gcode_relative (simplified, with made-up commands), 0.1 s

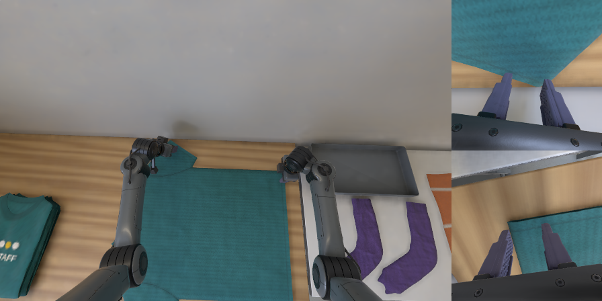R 448 -236 38, 0 0 -100, -100 0 0, 42. L 556 263 44, 40 -13 -90, 31 95 0, 42. Base. Head 2 69. Camera 216 2 899, 36 1 -93, 3 -100 0

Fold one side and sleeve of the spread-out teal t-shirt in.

T1 G91 G1 X0.1 Y0.5 Z-1.8
T2 G91 G1 X1.4 Y2.4 Z-1.7 A0.0 B0.0 C-2.6 S41.7
